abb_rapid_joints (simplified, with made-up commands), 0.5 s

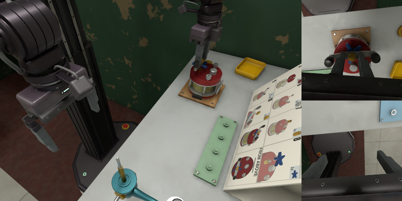R joints -49 -8 9 133 -14 -83 2, 209 -243 177, 0 0 -100, 0 -100 0, 110. L joints -19 -2 3 110 -37 -91 -157, 337 194 141, 0 0 -100, 18 98 0, 28. Torso joints 915. Base. Camera 485 -369 489, -39 60 -70, 86 51 -3
T_ROB_R: MoveAbsJ [-48.9,-8.3,9.1,133.1,-14.0,-83.4,1.7], v10, fine, tool0;
T_ROB_R: g_MoveTo 110.0;
T_ROB_L: MoveAbsJ [-19.5,-1.5,3.2,110.1,-37.3,-90.8,-156.8], v10, fine, tool0;
T_ROB_L: g_MoveTo 27.7;
Set_torso [915.4];
Set_base [0.0,0.0,0.0];

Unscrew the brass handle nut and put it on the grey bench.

T_ROB_L: MoveAbsJ [-19.5,-1.6,3.3,110.1,-37.4,-90.8,-156.9], v10, fine, tool0;
T_ROB_L: g_MoveTo 0.0;
